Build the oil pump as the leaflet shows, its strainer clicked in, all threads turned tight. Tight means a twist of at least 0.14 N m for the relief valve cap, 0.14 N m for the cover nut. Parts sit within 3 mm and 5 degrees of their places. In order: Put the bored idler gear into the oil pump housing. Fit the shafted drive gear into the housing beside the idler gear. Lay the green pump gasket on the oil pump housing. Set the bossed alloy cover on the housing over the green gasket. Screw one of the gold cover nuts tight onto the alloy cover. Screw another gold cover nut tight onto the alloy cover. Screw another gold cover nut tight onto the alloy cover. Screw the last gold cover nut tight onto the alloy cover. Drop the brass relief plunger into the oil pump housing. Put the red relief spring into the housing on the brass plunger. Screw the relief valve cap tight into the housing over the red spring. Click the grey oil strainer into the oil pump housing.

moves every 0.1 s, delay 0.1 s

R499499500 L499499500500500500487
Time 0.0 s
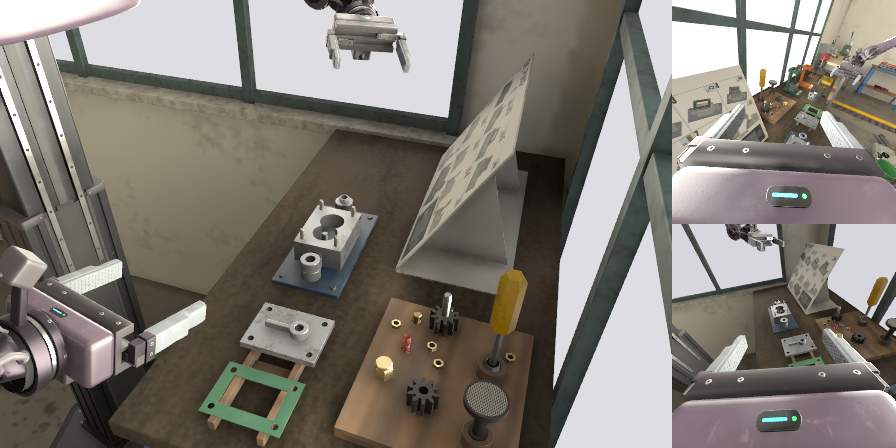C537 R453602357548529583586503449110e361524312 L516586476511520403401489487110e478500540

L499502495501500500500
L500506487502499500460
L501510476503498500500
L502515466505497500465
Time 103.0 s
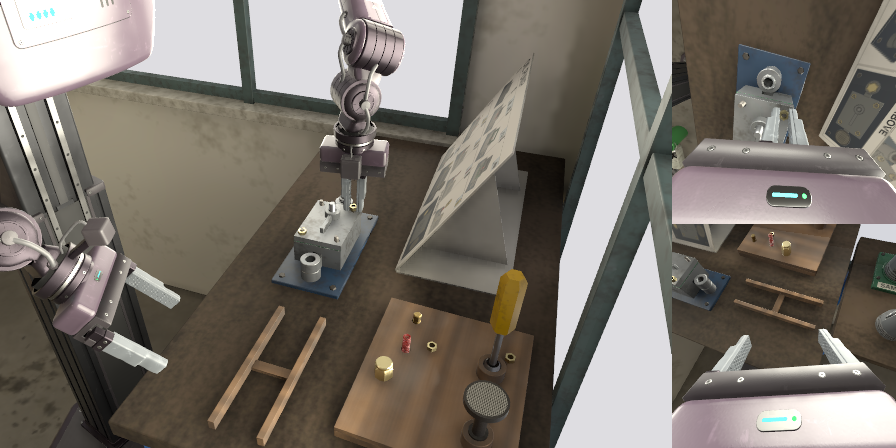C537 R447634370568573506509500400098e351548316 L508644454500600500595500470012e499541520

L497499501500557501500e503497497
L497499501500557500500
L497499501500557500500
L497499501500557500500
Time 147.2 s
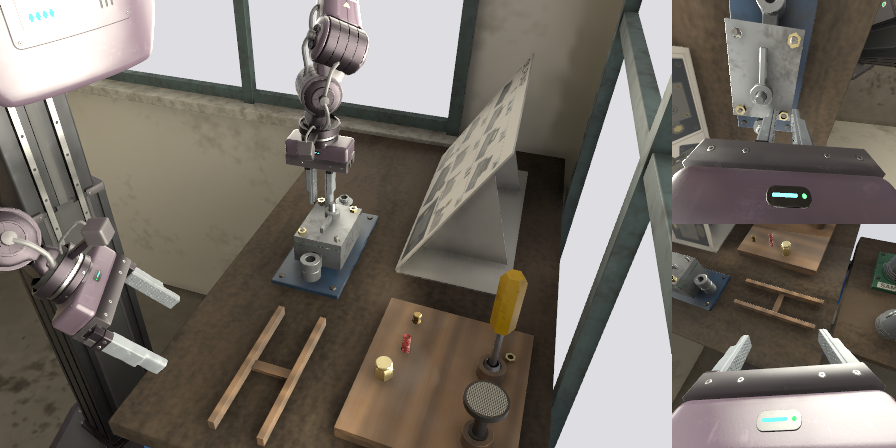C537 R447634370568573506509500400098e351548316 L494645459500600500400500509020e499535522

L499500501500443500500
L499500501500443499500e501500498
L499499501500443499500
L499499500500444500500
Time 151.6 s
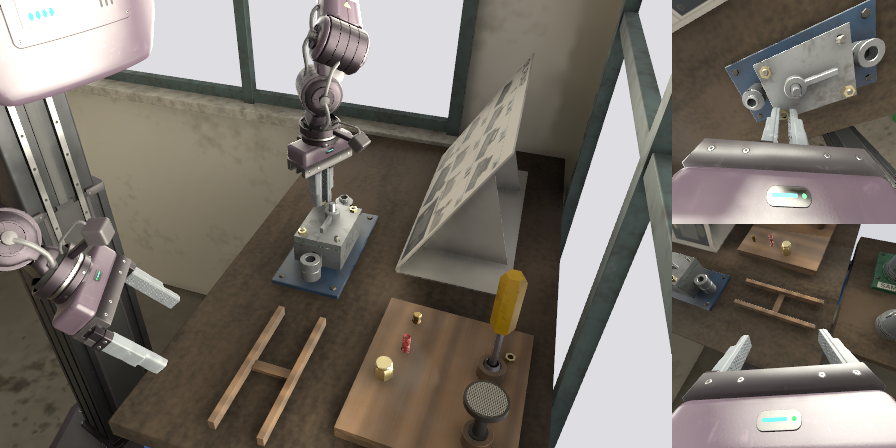C537 R447634370568573506509500400098e352548316 L493644460500600501415501447012e499535522

L499500500499552500500
L499500500500552501500
L499500500500553500500
L499500500500553500500e502498498
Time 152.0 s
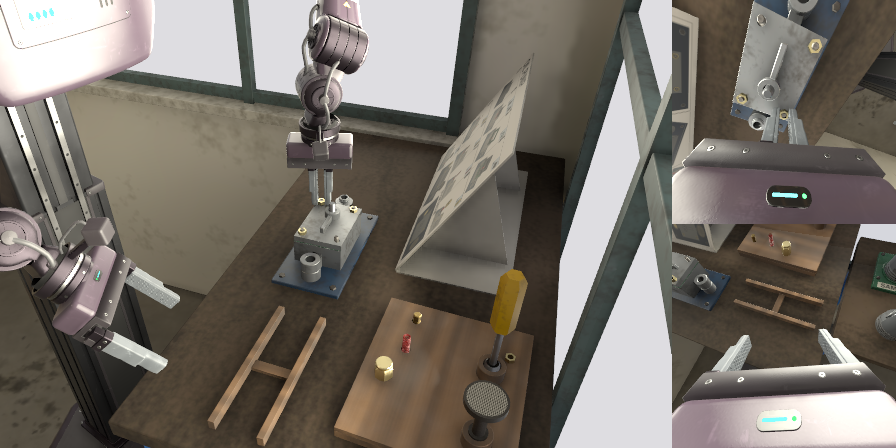C537 R447634370568573506509500400098e352548316 L493645460500600501401500515012e499535522

L499500500500552500500
L499500500500549500500
L499500500500530500500
L499500500500510500500
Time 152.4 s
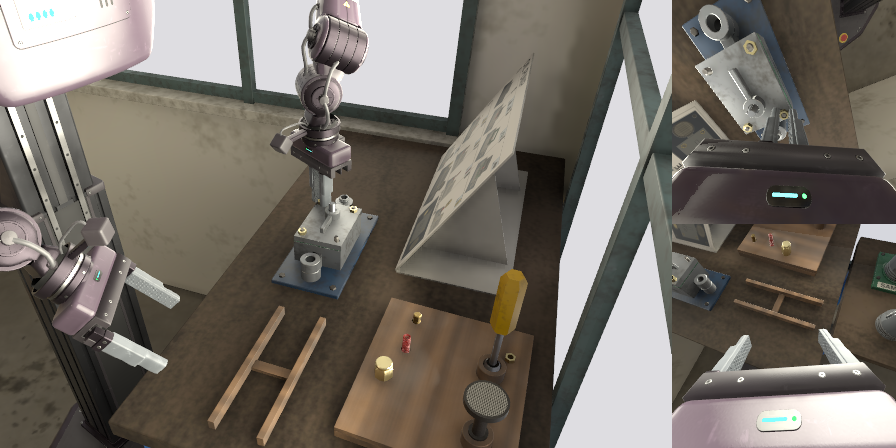C537 R447634370568573506509500400098e351548316 L494645460501600500441500581012e499534522

hold
hold
L499500500500500500510
L499500500500500500508
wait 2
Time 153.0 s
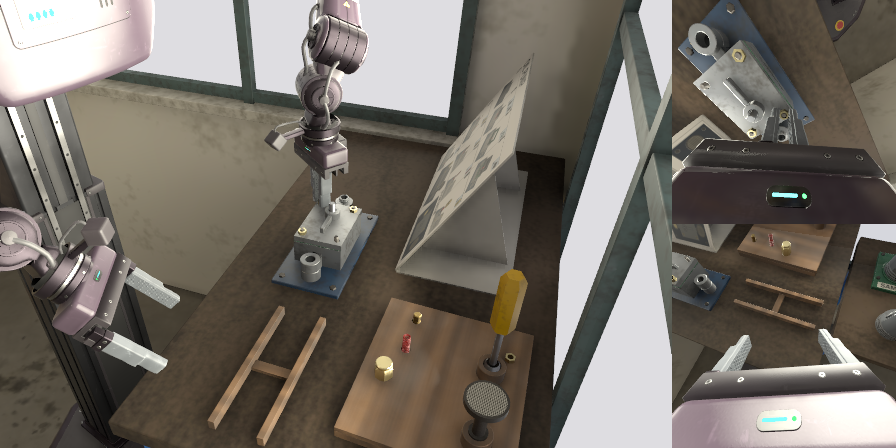C537 R447634370568573506509500400098e351548316 L494645459501600500449500586012e499534522

hold
hold
L499499501500487500500
L499499501500464500500
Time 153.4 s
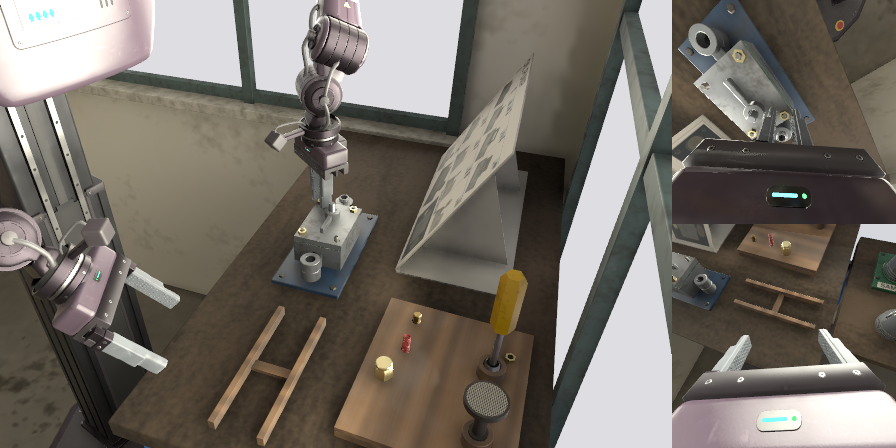C537 R447634370568573506509500400098e351548316 L494645459501600500446500584020e499534522

L499499500500448500500e501501499
L499500500500444500500
L499500500500444500500
L499500501500443500500e501500499
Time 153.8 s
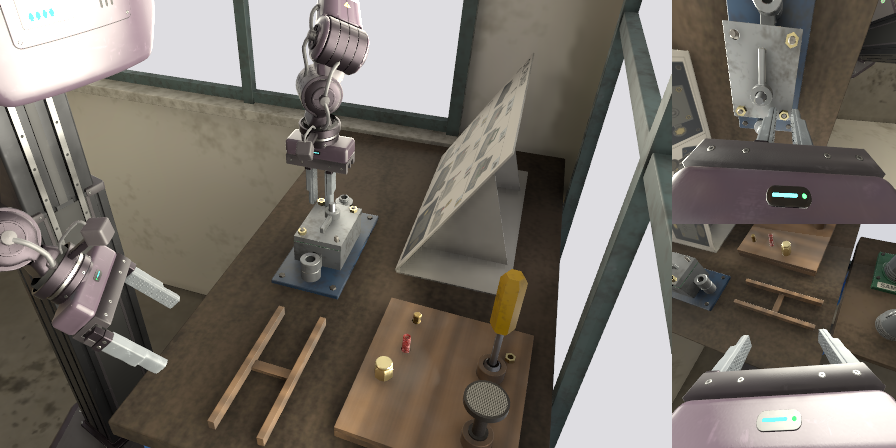C537 R447634370568573506509500400098e351548316 L493645459500600500403500523020e499535522

L499499501500443499500
L499499500500443499500
L499500501500444500500
L500499500500444500500
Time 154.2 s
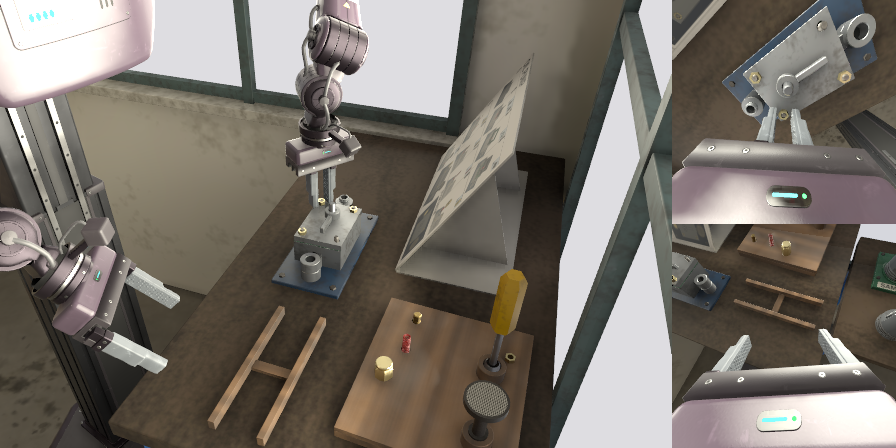C537 R447634370568573506509500400098e351548316 L493645459500600501420501440020e499535522

L499499500500443500500
L499500500500443500500e501500499
L499500500500444499500
L499499500500443499500
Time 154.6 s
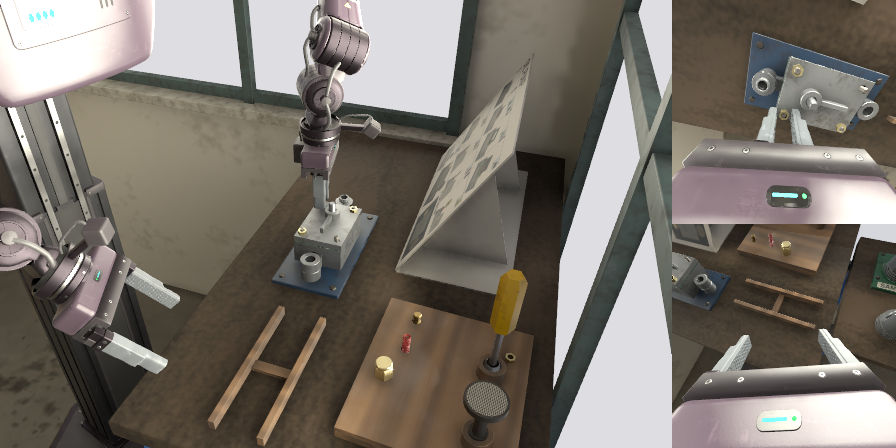C537 R447634370568573506509500400098e351548316 L494645459500600500495500400020e498536523

L499499501500443500500
L499500501500444500500
L499500501500444500500
L499499500500443500500e501499499
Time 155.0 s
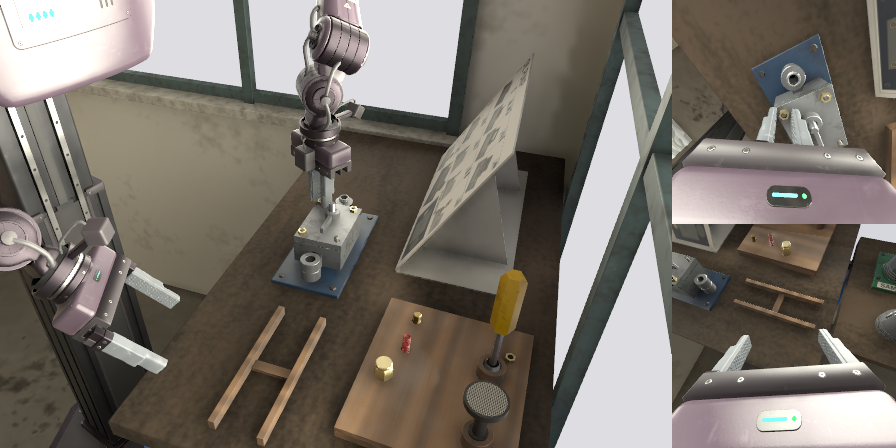C537 R447634370568573506509500400098e351548316 L493645459500600500580500440020e497537523

L499499500500443500500
L500500500500443500500
L499500501500444500500
L499499501500444500500
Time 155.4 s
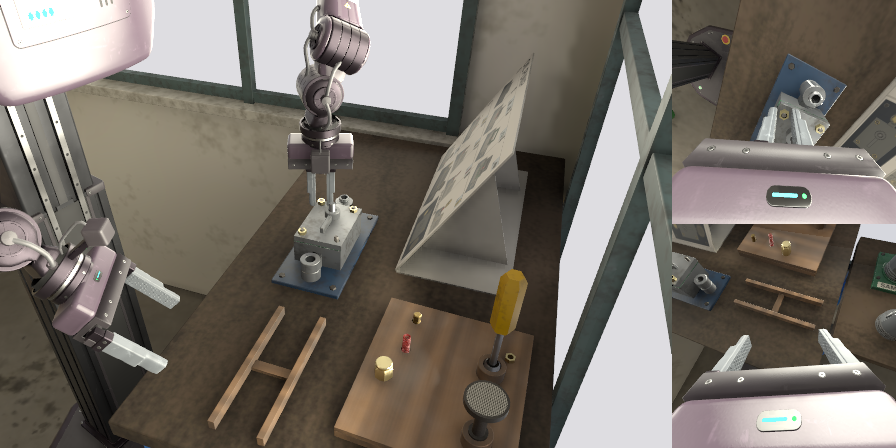C537 R447634370568573506509500400098e352548316 L493645459500600500599500512020e497537524

L499499500500444500500
L499499500500443500500
L499500500500456500480e502499498
L499500500500480500500
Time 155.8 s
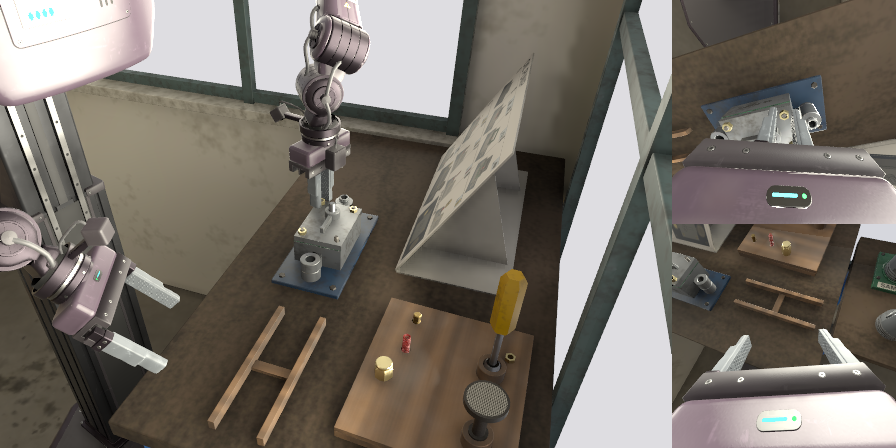C537 R447634370568573506509500400098e352548316 L493645460500600500557500582020e497538524

L500499500500495500500
hold
hold
hold
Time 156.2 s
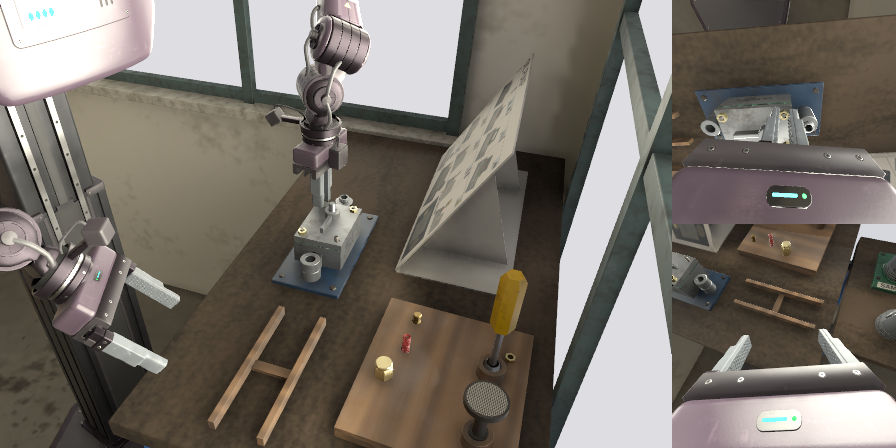C537 R447634370568573506509500400098e352548316 L493645459500600500548500588012e497537524

L499500500500512500500
L499500500500534500500
L499500500500548500500
L499500500500552500500
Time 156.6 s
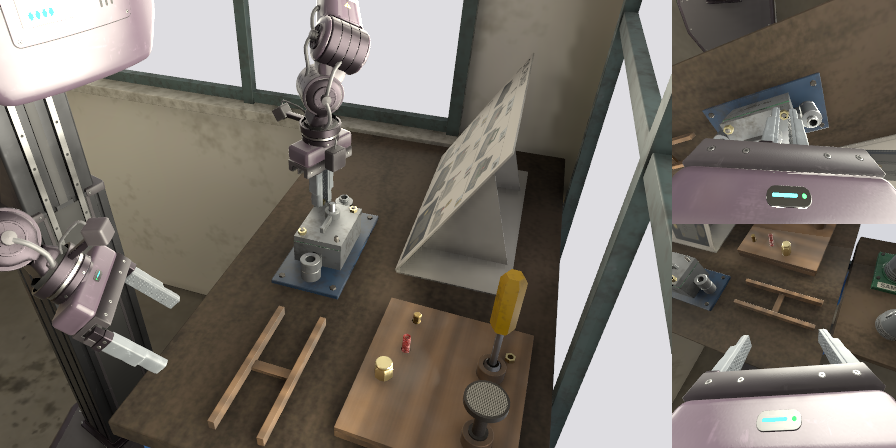C537 R447634370568573506509500400098e352548316 L493645459500600500575500566012e497537524

L499500500500552500500
L499500500500552500500
L499500500500552500500
L499500500500552500500e503498498
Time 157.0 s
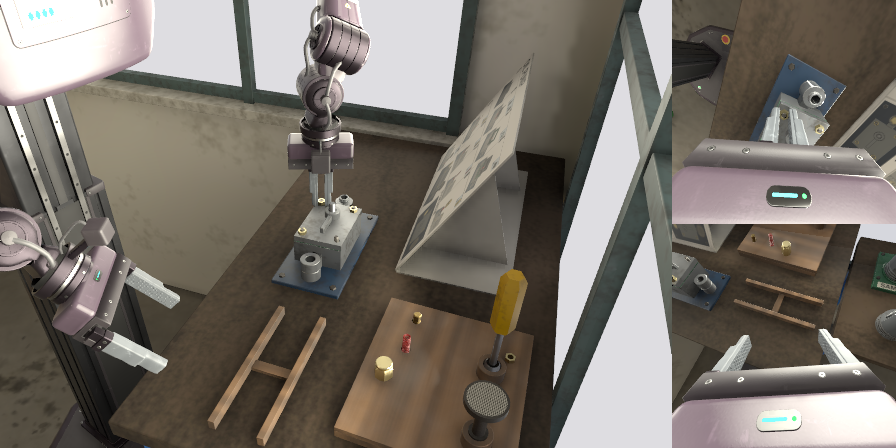C537 R447634370568573506509500400098e352548316 L493645459500600500600500492012e497537524

L499500500500553500500
L499500500500553500500
L499500500500552500500
L499500500500552500500
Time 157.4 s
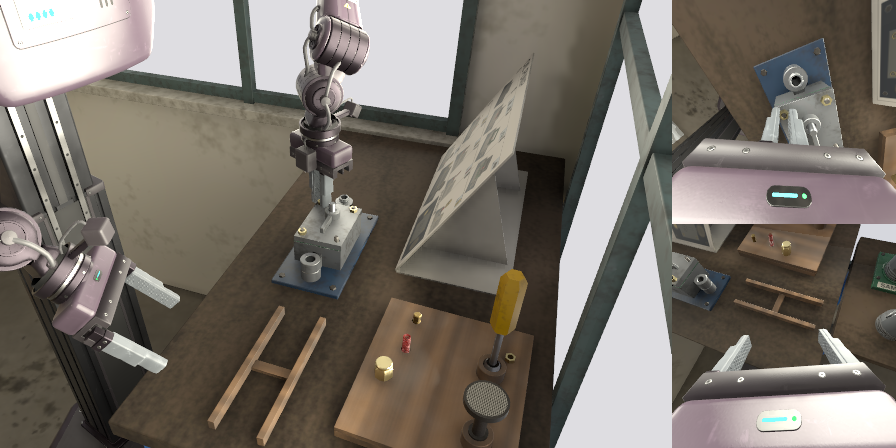C537 R447634370568573506509500400098e351548316 L493645459500600500563500423012e498537523

L499500500500552501500e503498497
L499500500500552501500
L499500500500553500500
L499500500500552500500
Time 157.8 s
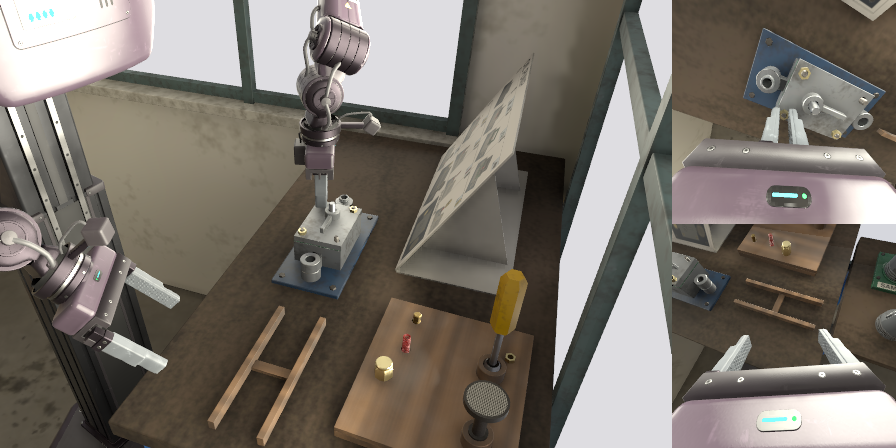C537 R447634370568573506509500400098e351548316 L493645459500600501488501401012e498536522

L499500500500552500500
L499500500500552500500e503497497
L499500500500552500500
L499500500500553500500
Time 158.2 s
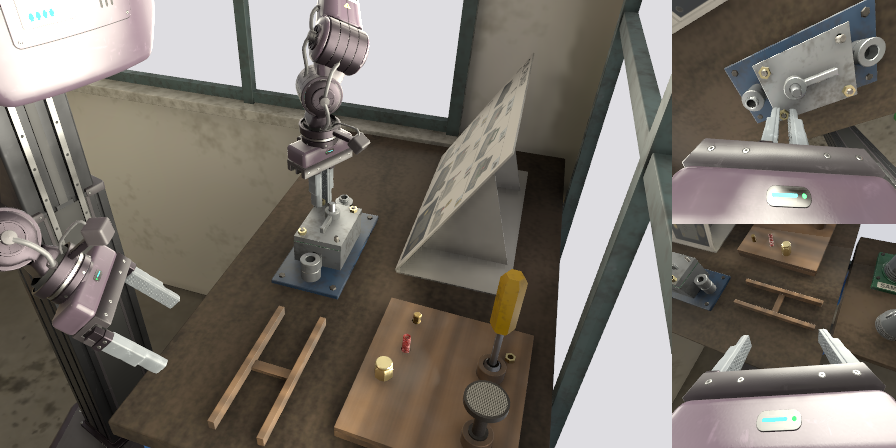C537 R447634370568573506509500400098e351548316 L493645459500600501420501440012e499536522

L499500500500553500500
L499500500500552500500
L499500500500552500500
L499500500500552501500e503497496
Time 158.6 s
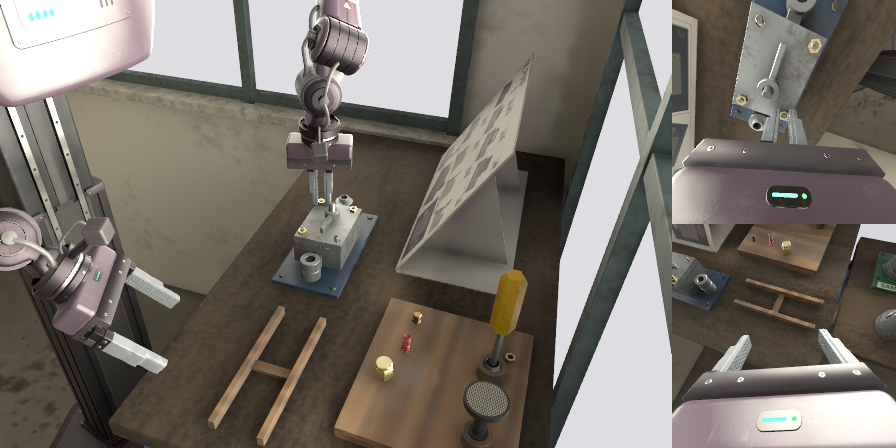C537 R447634370568573506509500400098e351548316 L493645459501600500401501516012e499535522

L499500500500552501500
L499500500500552500500
L499500500500540500500
L499500500500519500500
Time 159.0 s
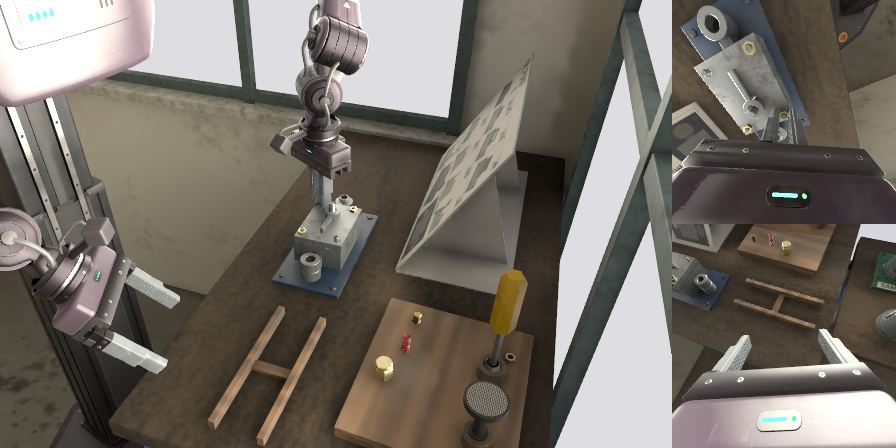C537 R447634370568573506509500400098e351548316 L493645459500600500441500581012e499534522

L499500500500505500500
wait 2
L499500500500500500510
L499500500500500500508
hold
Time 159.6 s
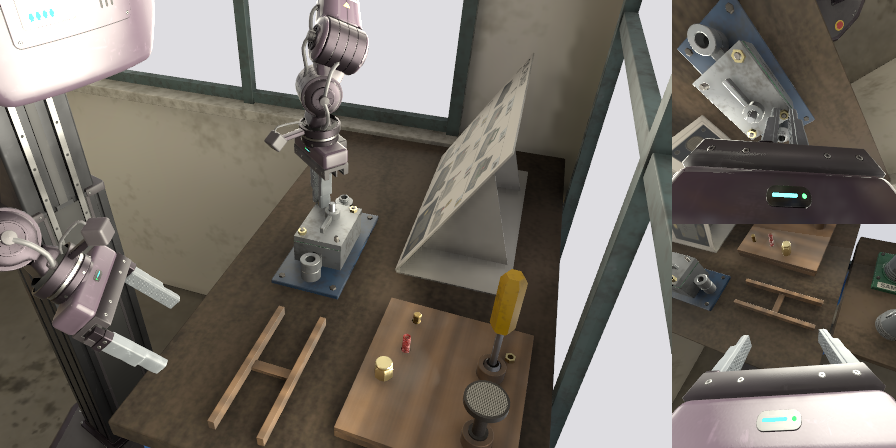C537 R447634370568573506509500400098e351548316 L493645459500600500449500586012e499534522

hold
hold
hold
L499499501500487500500
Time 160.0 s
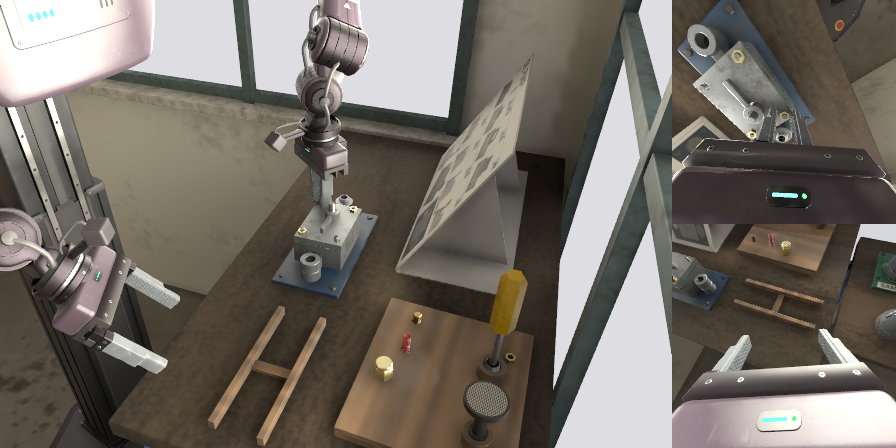C537 R447634370568573506509500400098e351548316 L493645459500600500449500586020e500534521

L499499501500463500500
L499499500500448500500
L499500500500444500500
L499500501500444500500e501500497
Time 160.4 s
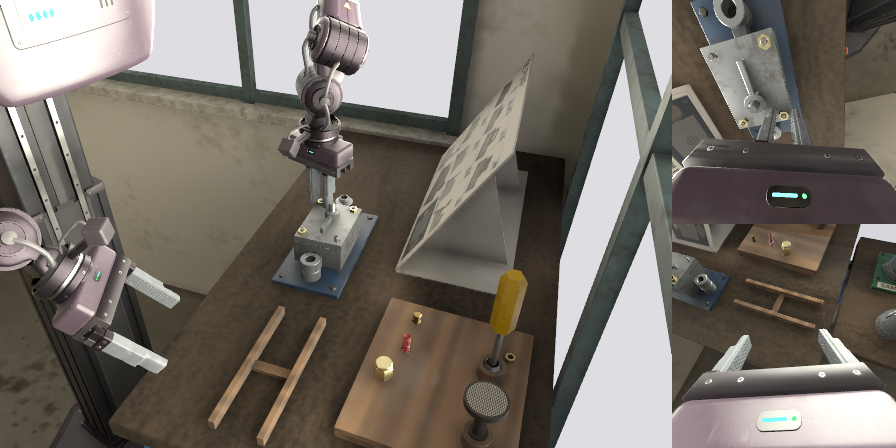C537 R447634370568573506509500400098e351548316 L493645459500600500415500553020e499535522

L500499501500444499500
L499499500500443499500
L498500501500443500500
L499499500500444500500
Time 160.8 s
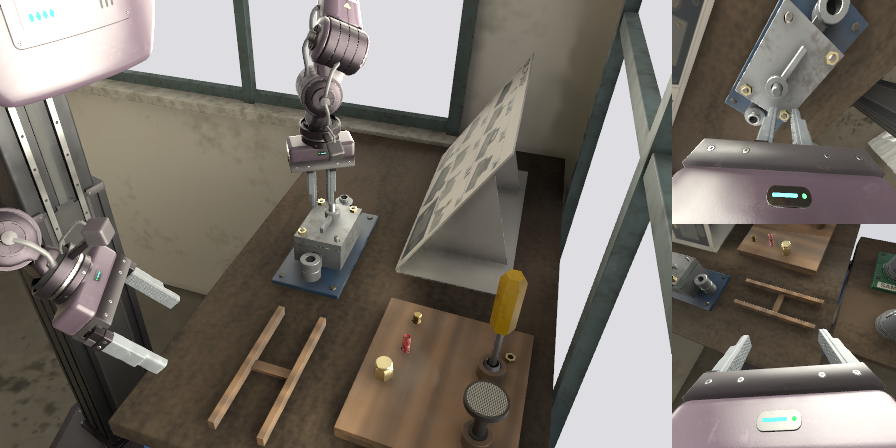C537 R447634370568573506509500400098e351548316 L493645459500600501405500469020e499535522

L499499500500443500500
L499500500500443500500
L500500500500444500500e501500498
L499500501500444500500
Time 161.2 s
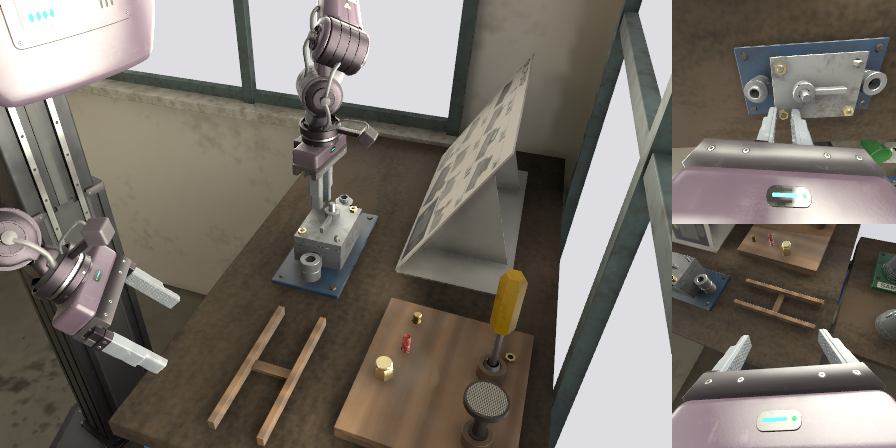C537 R447634370568573506509500400098e351548316 L493645459499600500473500404020e498536523

L499499500500443499500
L499499500501443500500
L499499500500444500500
L499500501500444500500
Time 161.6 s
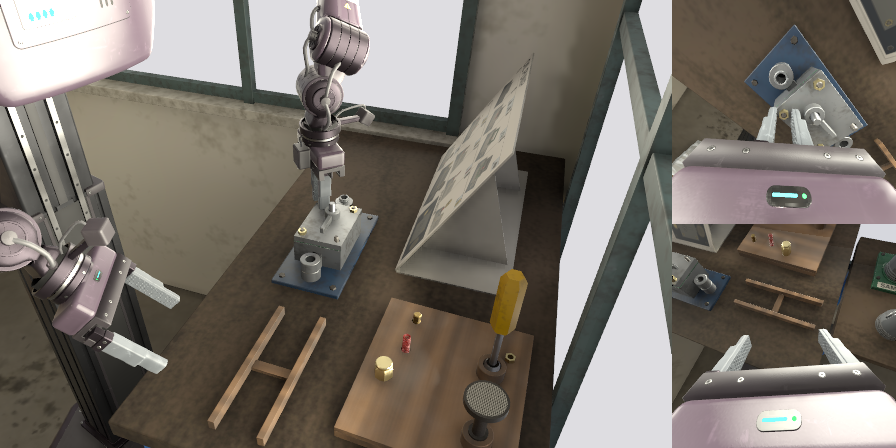C537 R447634370568573506509500400098e351548316 L493645459499600500547501412020e498537523

L499500501500443500500e501499498
L499499500500443500500
L500499500500443500500
L499500501501443500500
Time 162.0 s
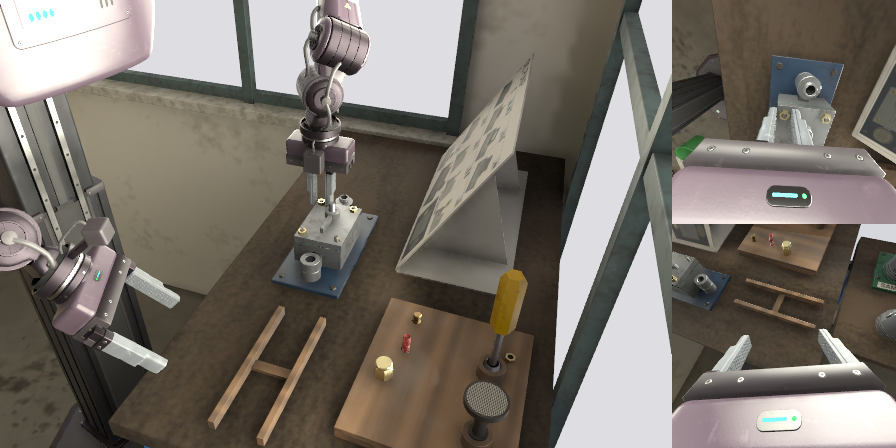C537 R447634370568573506509500400098e351548316 L493645459499600500598500479020e498537523

L499500501500444500500
L499499500500444500500
L499499500500443500500
L499500500500456500480
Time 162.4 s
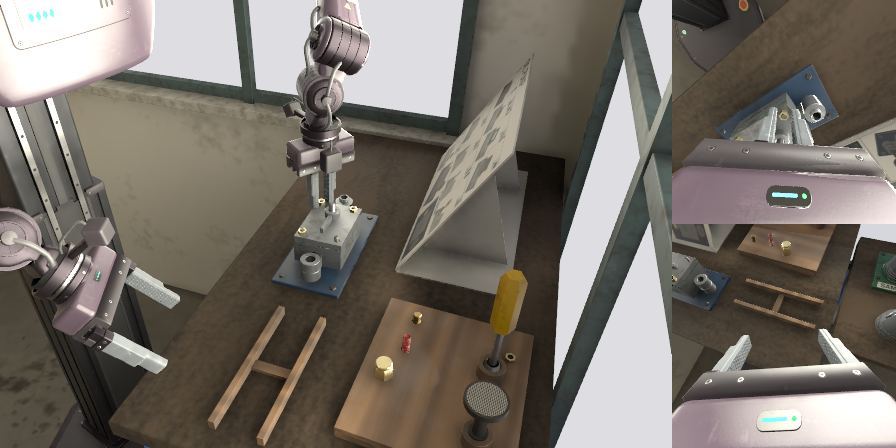C537 R447634370568573506509500400098e351548316 L493645459499600500579501562020e497538524

L499500500500480500500
L500499500
hold
hold
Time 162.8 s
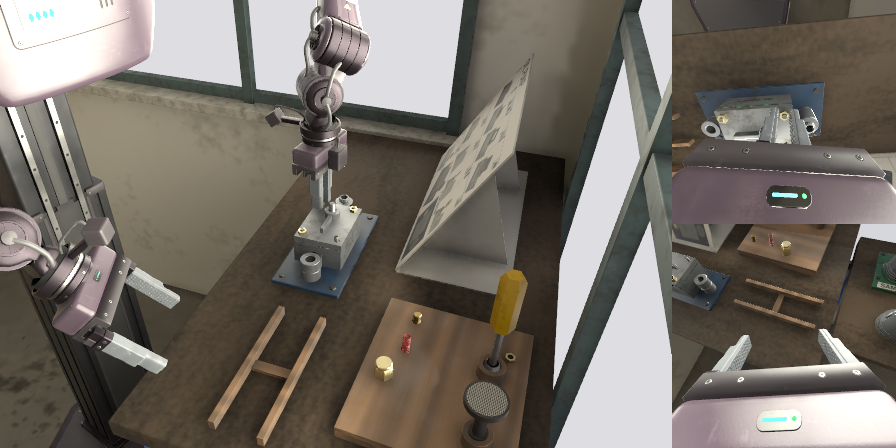C537 R447634370568573506509500400098e351548316 L493645460499600500549501587012e497538524

L499499500500500499500
L499499500500513499500
L499499500500536500500e503497497
L499499500500551500500
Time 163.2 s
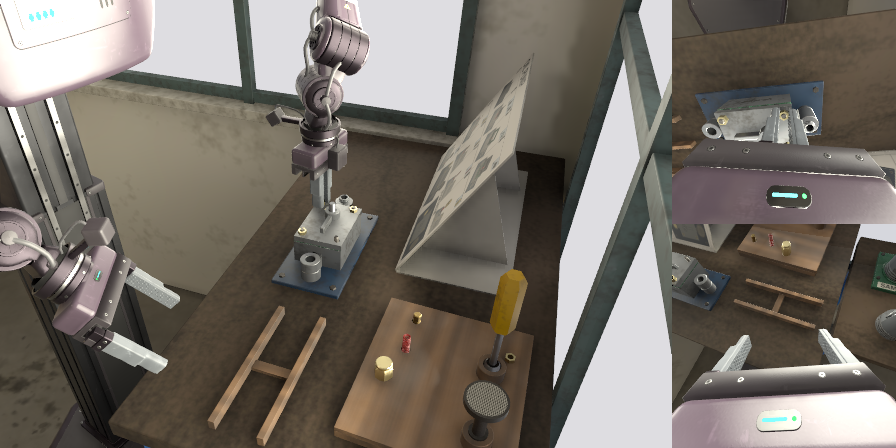C537 R447634370568573506509500400098e351548316 L493645459500600500556500583012e497538524

L499499500500556500500
L499499500500557500500
L499499500500557500500
L499499500500557500500
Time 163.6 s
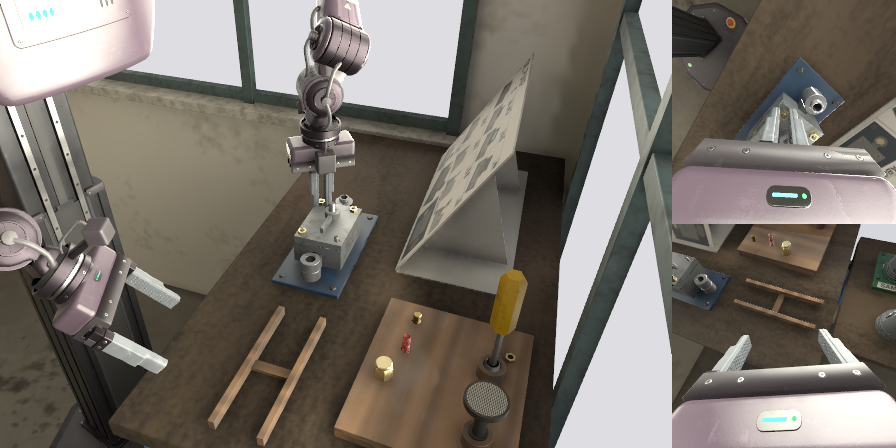C537 R447634370568573506509500400098e352548316 L493645460500600500599500515012e497537524

L499499500500556500500e503498497
L499499500500556500500
L499499500500557500500
L499499500500557500500
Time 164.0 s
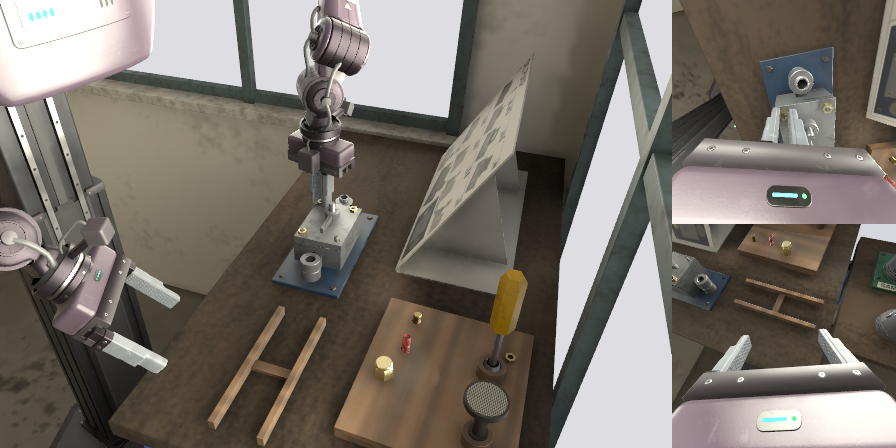C537 R447634370568573506509500400098e351548316 L494645460500600500568500426012e498537523

L499499500500557500500
L499499500500556500500e504496496
L499499500500556500500
L499499500500557500500
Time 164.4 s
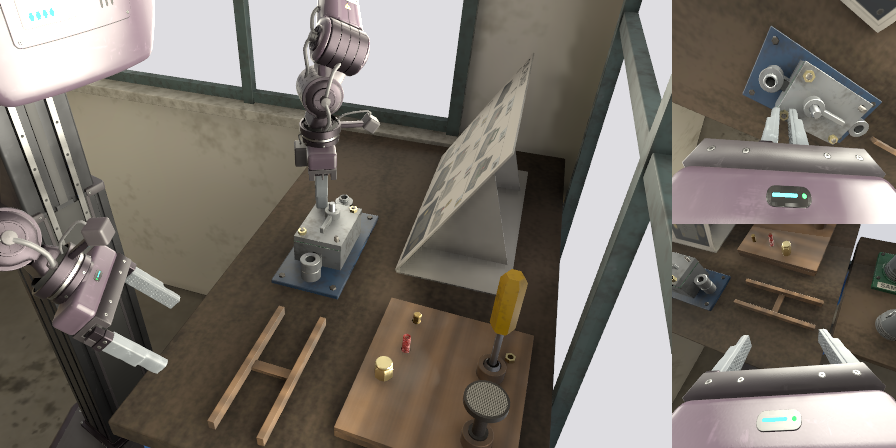C537 R447634370568573506509500400098e351548316 L494645459500600500498500400012e499536522

L499499500500557500500
L499499500500556500500
L499499500500556500500
L499499500500557500500
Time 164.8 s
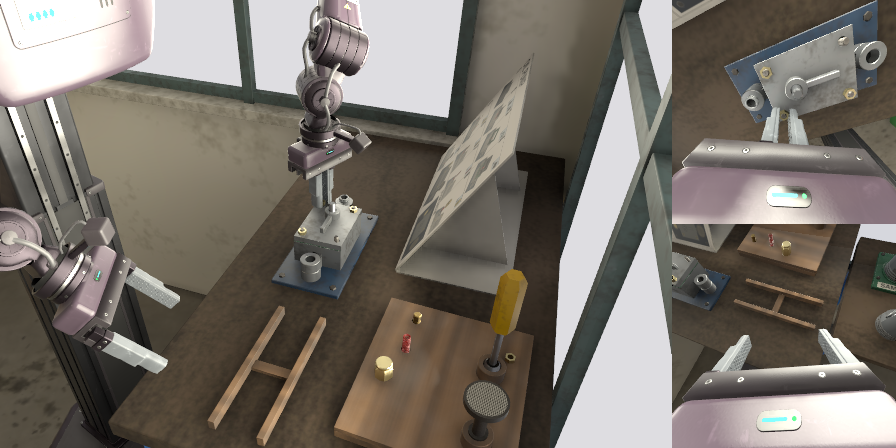C537 R447634370568573506509500400098e351548316 L494645459500600500422500437012e499536522

L499499500500557500500
L499499500500556500500e503496497
L499499500500556500500
L499499500500557500500
